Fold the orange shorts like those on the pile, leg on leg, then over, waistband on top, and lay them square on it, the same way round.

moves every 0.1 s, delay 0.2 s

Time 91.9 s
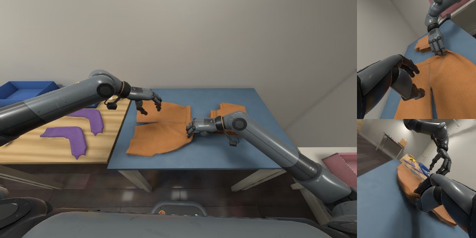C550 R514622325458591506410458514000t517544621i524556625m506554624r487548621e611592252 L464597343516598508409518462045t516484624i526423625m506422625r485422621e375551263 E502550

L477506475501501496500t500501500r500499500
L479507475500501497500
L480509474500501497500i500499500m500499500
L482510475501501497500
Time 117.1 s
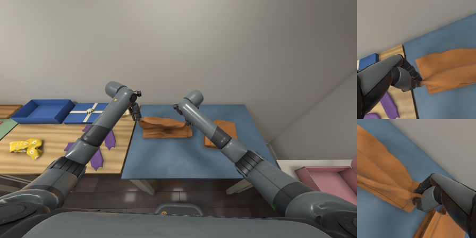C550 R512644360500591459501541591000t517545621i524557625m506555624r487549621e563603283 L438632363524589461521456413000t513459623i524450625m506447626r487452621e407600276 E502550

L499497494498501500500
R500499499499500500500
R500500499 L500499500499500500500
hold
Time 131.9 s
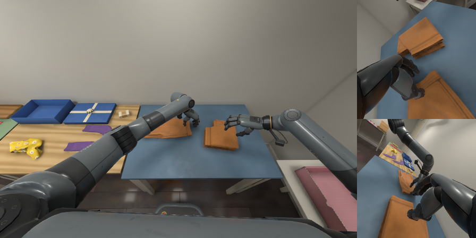C550 R567624335466593515416462538054t516512623i527582625m506582624r484583621e620581235 L517656368484599499402484493042t517482624i526424625m506423625r485424621e450588300 E502550

L500503500t501487498i499507499m500504499
Lt500498500i500502500m500501500
Lt500490498i499507499m500505499
Lt499506501i500498501m500500501
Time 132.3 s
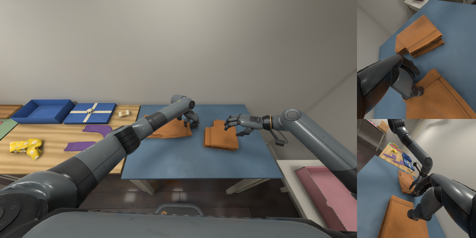C550 R567624335466593515416462538054t516512623i527582625m506582624r484583621e621581235 L517658369485599499401485494028t518474623i526430624m506427624r485427621e451588300 E502550

L500502500
L500504500m500499500
L500504499t500503500i500498500
L499504499
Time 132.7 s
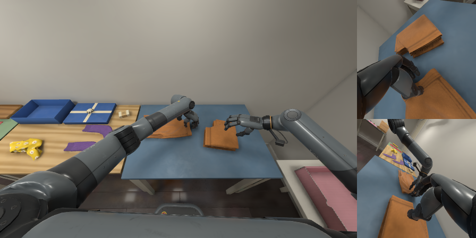C550 R567624335465593515416462538054t516512623i527582625m506582624r484583621e621581235 L517659369485599499401484494034t517478624i526428625m506427625r485427621e452588300 E502550

L499504500
L500505500
L501504500
L500504500
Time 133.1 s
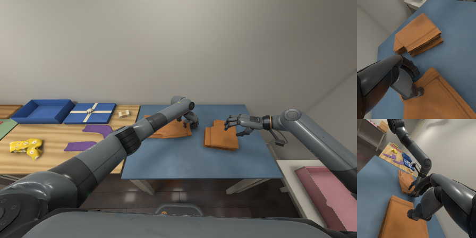C550 R567624335466593515416462538054t516512623i527582625m506582624r484583621e621581235 L517661369485599499401485494035t517479623i526427625m506428624r485427621e452589299 E502550

L499504500500501500500
L499504499
L499504500
L499506500
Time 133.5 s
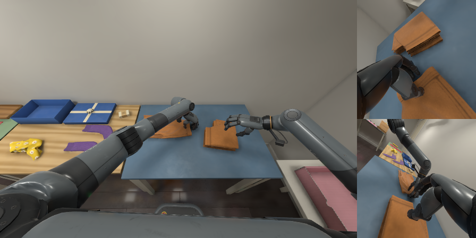C550 R567624335465593515416462538054t516512623i527582625m506582624r484583621e621581235 L517663369485599499401485495035t517479623i526428625m506428624r485427621e454589299 E502550

L499500500
hold
hold
hold
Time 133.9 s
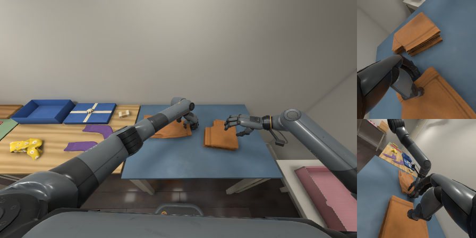C550 R567624335465593515416462538054t516512623i527582625m506582624r484583621e620581235 L517663369485599499401485495035t517479623i526428625m506428624r485427621e453589299 E502550

hold
L500500500
Li500501500m500499500r500503500
L499501500500500502500t500494499i500504499m500501500r501506500
L498501500t501486497i499508498m500503499
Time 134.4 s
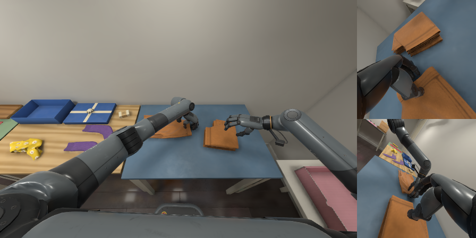C550 R567624335465593515416462538054t516512623i527582625m506582624r484583621e620581235 L517663369485599499401485495035t517479623i526427625m506428624r485427621e454589299 E502550

L497501500500500502500t502476494i499513497m500507499
L498500500500500502500t502478493i499512497m500507498r500502500
L498500500500500502500t503476491i499514496m500509498r500503500
L498500500500500502500t502483493i499512497m500508498r500505500
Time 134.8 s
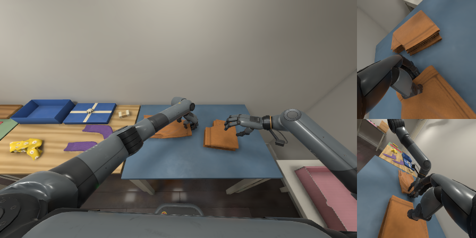C550 R567624335465593515416462538054t516512623i527582625m506582624r484583621e620581235 L516663369482598499402482495012t518463620i525437623m506432623r486433621e454588300 E502550

L498500500500500502500t502487495m500507499
L499500500500500502500t502487494i499513496m500506499r500505500
L498500500500500502500t502487494i499514495m500505499r500505500
L498500500500500502500t502486494i499515495m500505499r500505500
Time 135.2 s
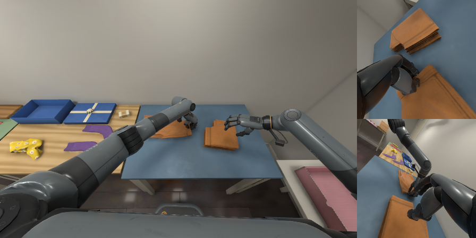C550 R567624335465593515416462538054t516512623i527582625m506582624r484583621e620581235 L515663369479598499402479495000t518454618i525441623m506440622r486437621e455588300 E502550

L498501500500500503500i499514495
L498501499t503484493i499515495m500505499r500503500
L498501499499500502500t503483492i499516494m500506499r500503500
L497501500499500502500t503482491i499517493m500507498
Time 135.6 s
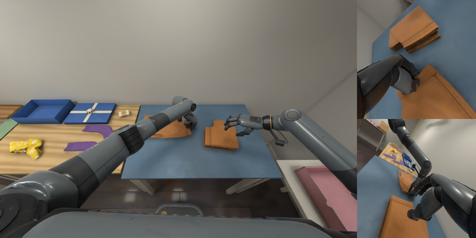C550 R567624335465593515416462538054t516512623i527582625m506582624r484583621e620581235 L514663369475597499403475495000t517453618i525442624m506442622r487443621e455587300 E502550

L498501500500500502500t503481491i499518493r500502500
L498501500t503481490m500507497r500502500
L498501500500500501500
Lt504480490i498519492m500508497r500502500
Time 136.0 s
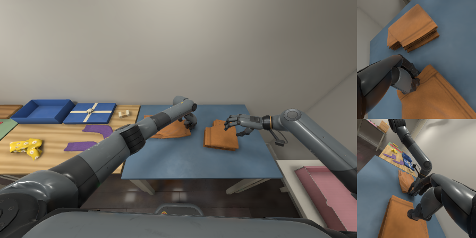C550 R567624335465593515416462538054t516512623i527582625m506582624r484583621e620581235 L514663369473596499404473495000t517453619i524442624m506443623r487445621e456587300 E502550

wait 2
Lt504479489i498520492m500508497r500501500
Lr500501500
hold
Lt504478488i498520491m500509496r500502500
hold
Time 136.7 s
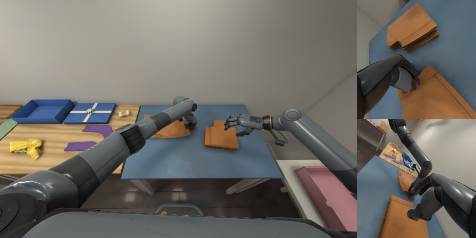C550 R567624335465593515416462538054t516512623i527582625m506582624r484583621e620581235 L513663369472596498404472496000t517454620i524443625m506445624r487449621e456587300 E502550

Lt504477488
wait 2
L498497500i498521491
L497493500500499498500
L496489501500499497500
L495487500500500497500m500509496r500501500
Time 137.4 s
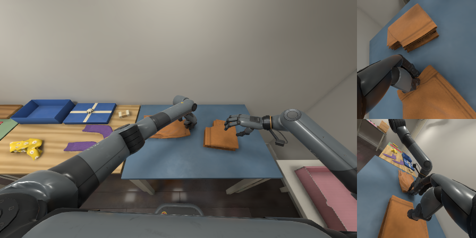C550 R567624335465593515416462538054t516512623i527582625m506582624r484583621e620581235 L513662368473596498404473495000t517453620i524443625m506445624r487449621e454587300 E502550

L495485500501500497500
L494486500501500497500t504476487
L492486500500500497500
L491486500500500497500
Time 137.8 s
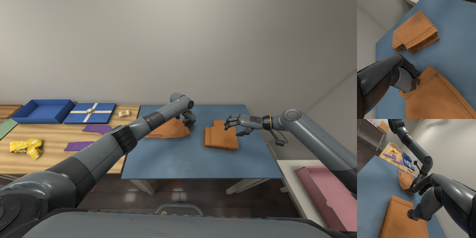C550 R567624335465593515416462538054t516512623i527582625m506582624r484583621e620581235 L511656369478597499403478495000t517453620i524443625m506445624r487450621e447589300 E502550

L491486499500500497500
L490487499499500497500
L490488499499500497500
L490490499500500497500
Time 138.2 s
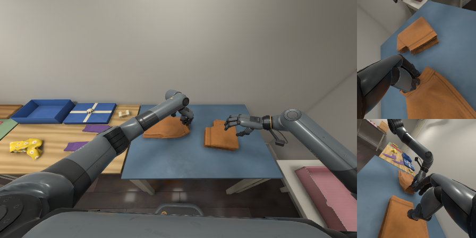C550 R567624335465593515416462538054t516512623i527582625m506582624r484583621e621581235 L507650368482598499402482495000t517453620i524443625m506445624r487450621e440590299 E502550

L491491500
L492492500500500498500i498522490
L495495500
L498499499
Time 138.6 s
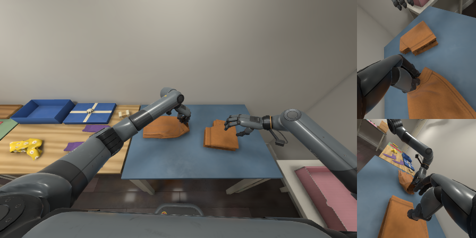C550 R567624335465593515416462538054t516512623i527582625m506582624r484583621e621581235 L503646368486599500401486495000t517453620i524443625m506445624r487450621e435590298 E502550

hold
hold
hold
L503503500500500501500
L506506500
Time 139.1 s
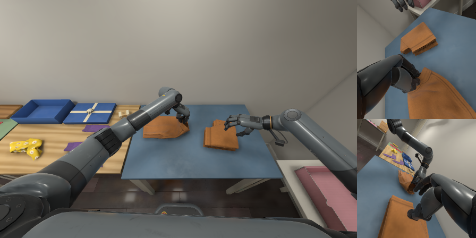C550 R567624335465593515416462538054t516512623i527582625m506582624r484583621e621581235 L503646368486599500401486495000t517453620i524443625m506445624r487450621e434590298 E502550

L509508500500500501500
L510509500500500502500
L510511499500500502500
L510511499500500502500
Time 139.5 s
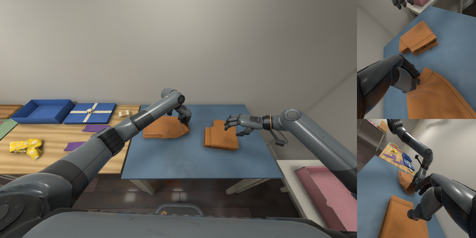C550 R567624335466593515416462538054t516512623i527582625m506582624r484583621e620581235 L506649368484599499401484495000t517453620i524443625m506445624r487450621e438590299 E502550

L511512499500500502500
L511512499500500502500
L511512499500500502500
L511511500500500502500
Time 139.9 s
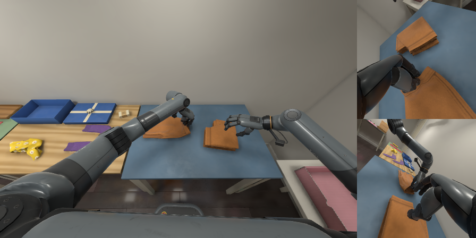C550 R567624335466593515416462538054t516512623i527582625m506582624r484583621e621581235 L511654368481598499402481495000t517453620i524443625m506445624r487450621e445590299 E502550

L510511499500500503500
L509511499
L507509500501500502500
L506507499
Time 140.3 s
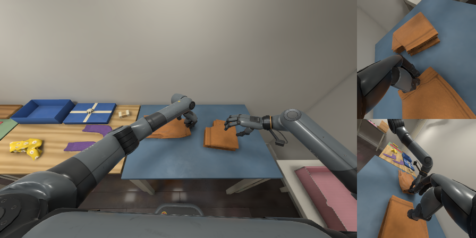C550 R567624335466593515416462538054t516512623i527582625m506582624r484583621e620581235 L515659367477597498403477495000t517453620i524443625m506445624r487450621e452588300 E502550

L504504499500500501500
hold
hold
hold
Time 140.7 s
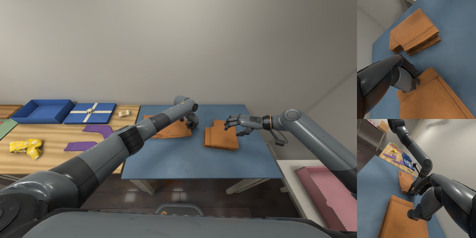C550 R567624335466593515416462538054t516512623i527582625m506582624r484583621e620581235 L516661367475597498403475495000t517453620i524443625m506445624r487450621e455588300 E502550

hold
Lt504477488i498521491
Lt502486493i499514494m500504497r500496500
Lt500504501i500501498m500495500r499492500
Lt500517503i501492499m500489500r499488500
Lt500521503i501491499m500489500
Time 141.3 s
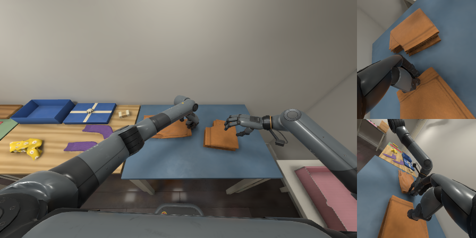C550 R567624335465593515416462538054t516512623i527582625m506582624r484583621e620581235 L516661367476597499403476495000t517454620i524442625m506444624r487447621e455588300 E502550

Lt500520503i501491500m500492501r499491500
Lt500508501i500496501m500497501
Lt500501500
Li500501500m500501500
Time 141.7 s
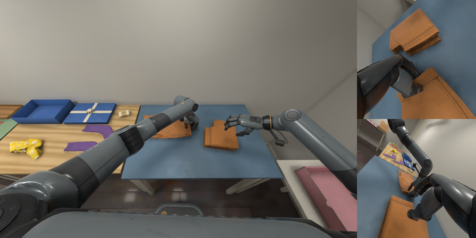C550 R567624335465593515416462538054t516512623i527582625m506582624r484583621e620581235 L516661367476597499403476495025t517475624i525433624m506433625r486435621e455588300 E502550

hold
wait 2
L499499501500500498500t499502500i500498500m500498500r500497500
L499498501500500497500t499503500i500497500m500496500r500496500
L499497501500499496500t500505500i500495500m500494500r500495500
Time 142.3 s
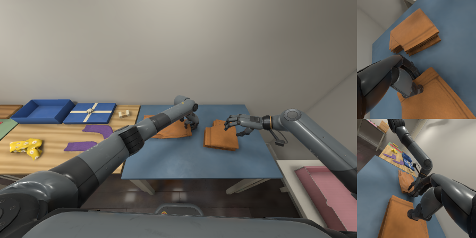C550 R567624335465593515416462538054t516512623i527582625m506582624r484583621e620581235 L516661368477597498403477495024t517474623i525433624m506433625r486433621e454588300 E502550

L498496502501499495500t500502500i500497500m500497500r500498500
L498496502501499494500t500506500i501494500m500494500r499494500
L498496502500499494500t500503500i500498500m500498500r500498500
L498496502500499495500t500508500i501493500m500493500r499493500
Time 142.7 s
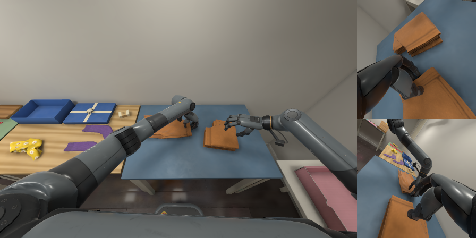C550 R567624335465593515416462538054t516512623i527582625m506582624r484583621e621581235 L516660368484599499402484493032t517477623i526429624m506428625r485429621e451590299 E502550

L498497501500499495500t500502500i500498500m500499500r500498500
L499497501500499495500t500507500i501493500m500494500r499493500
L499497502500500496500m500495500
L499498501500500498500
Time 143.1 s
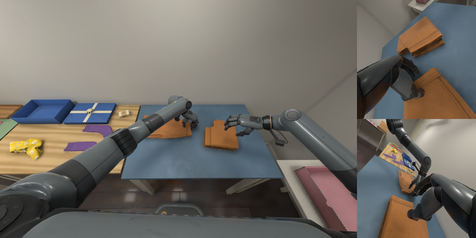C550 R567624335465593515416462538054t516512623i527582625m506582624r484583621e621581235 L516658369492600499401492492045t517484623i526422625m506422625r485422621e448591298 E502550

hold
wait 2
L500501499
L500503499
L500504500
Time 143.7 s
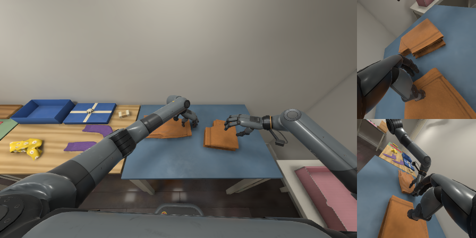C550 R567624335465593515416462538054t516512623i527582625m506582624r484583621e621581235 L516658369493600499401493492051t517487623i527419624m506419625r484419621e447591298 E502550

L500504500
L500504500
L500504500
L500504500
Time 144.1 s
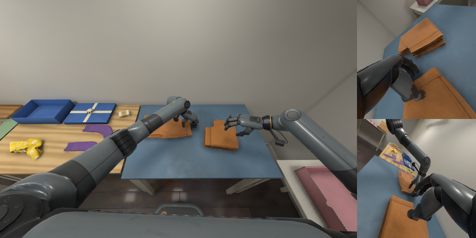C550 R567624335465593515416462538054t516512623i527582625m506582624r484583621e620581235 L516659369493600499401493492051t517487623i527419624m506419625r484419621e448591298 E502550

L500504499
L500504499
L500504500
L500504500
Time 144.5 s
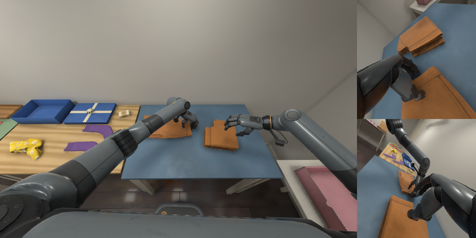C550 R567624335465593515416462538054t516512623i527582625m506582624r484583621e620581235 L516661369493600499401493492051t517487623i527419624m506419625r484419621e449592298 E502550

L500504500
L500504500
L500504500
L499505500
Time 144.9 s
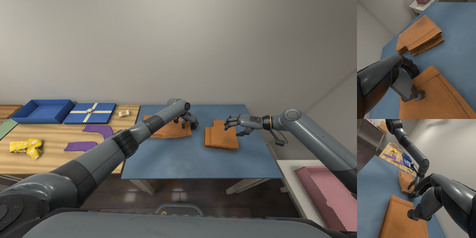C550 R567624335465593515416462538054t516512623i527582625m506582624r484583621e621581235 L516663369493600499401493492051t517487623i527419624m506419625r484419621e450592298 E502550

L499506500
L499500500m500499500
L499500500
hold
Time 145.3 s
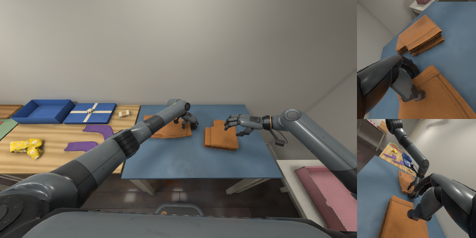C550 R567624335466593515416462538054t516512623i527582625m506582624r484583621e621581235 L516663370494600500401494492051t517488623i527420624m506420624r484419621e450592298 E502550

hold
hold
hold
L499501500
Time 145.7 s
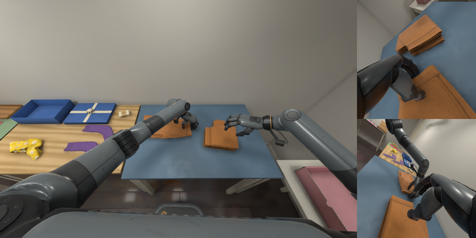C550 R567624335465593515416462538054t516512623i527582625m506582624r484583621e621581235 L516663369493600499401493492052t517487623i527419624m506419624r484419621e450592298 E502550

L499502500501499498500
L499502500501499497500
L498502500500500497500
L499502500500500497500
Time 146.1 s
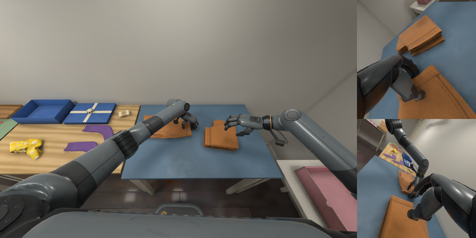C550 R567624335465593515416462538054t516512623i527582625m506582624r484583621e621581235 L516663369496600500400496491052t516487623i527419624m506419624r484419621e449593297 E502550

hold
hold
L500503500500500499500
hold
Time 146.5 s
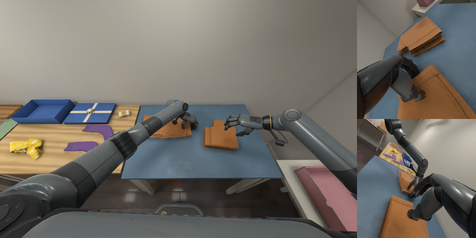C550 R567624335465593515416462538054t516512623i527582625m506582624r484583621e621581235 L516663369498600500400498491052t516488623i527419624m506419624r484419621e448593297 E502550

Lt501500501
hold
L499502500
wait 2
Lt500499500i500502500m500501500r500502500
L499503499t500497499r500505500
L498503499499500500500t500500499i500501500r500501500
L497503499t500499500m500501500r500503500
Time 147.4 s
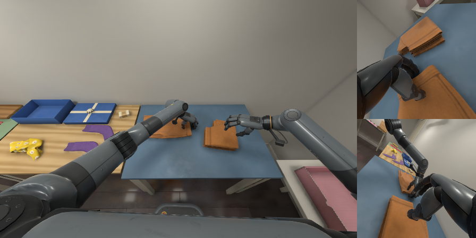C550 R567624335465593515416462538054t516512623i527582625m506582624r484583621e621581235 L515663369498600500400498491050t516486624i527421624m506419624r485422621e448593297 E502550

L497503500500500500500t501491500i500505500m500503500r500504500
L497502500500500500500t501499500i500501500m500501500r500501500
L496502499t500496500i500505500m500505500r500504500
L497503499500500500500t500496500i500505500m500505500r500504500
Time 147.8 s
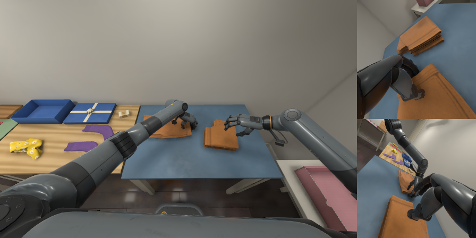C550 R567624335465593515416462538054t516512623i527582625m506582624r484583621e620581235 L514663369497600500400497491044t517483623i526423625m506421624r485425621e447593297 E502550

L497502500r500506500
L497502500t500497500i500505500m500505500
L497502500499500500500t500497500i500504500m500505500r500504500
L497502500t500497500i500504500m500505500r500503500
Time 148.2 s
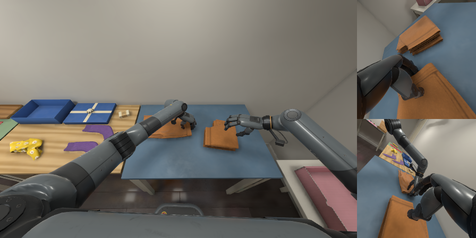C550 R567624335465593515416462538054t516512623i527582625m506582624r484583621e621581235 L513663369496600500400496491035t517479623i526428625m506427624r485429621e446594297 E502550

L497503499i500504500m500505500r500504500
L497502499500500501500t500497500i500504500m500505500r500504500
L496502500i500505500m500505500r500505500
L496502500t501497501i500505500m500505500
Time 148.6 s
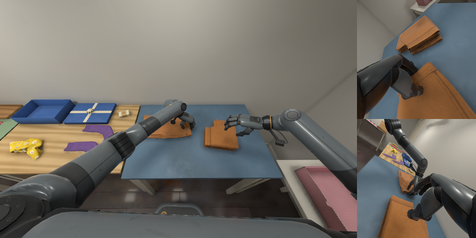C550 R567624335465593515416462538054t516512623i527582625m506582624r484583621e620581235 L512663369495600500400495491026t516475623i525433625m506433624r486434621e446594297 E502550

L496503500500500501500t501496501i500505500m500505500r500504500
Li499505500m500505500r500504500
L496503499499500502500t500494500i499506500m500506500r500505500
L496503500499500502500t500493499i499506499m500506499
